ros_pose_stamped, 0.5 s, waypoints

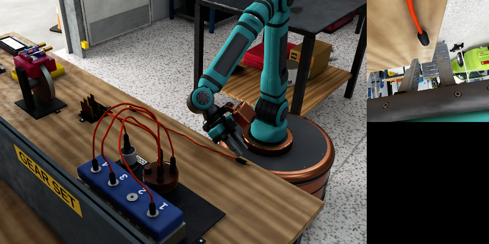R 485 428 58, -42 65 -63, -84 -54 0, 30. Camera 1065 1336 929, -30 -76 -58, -93 38 -1
pose: {position: {x: 0.4849, y: 0.4282, z: 0.0579}, orientation: {x: -0.794, y: 0.432, z: 0.376, w: 0.205}}
gripper: {position: 0.0298}

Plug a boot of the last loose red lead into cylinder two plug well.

pose: {position: {x: 0.4839, y: 0.4296, z: 0.0169}, orientation: {x: -0.791, y: 0.431, z: 0.381, w: 0.208}}
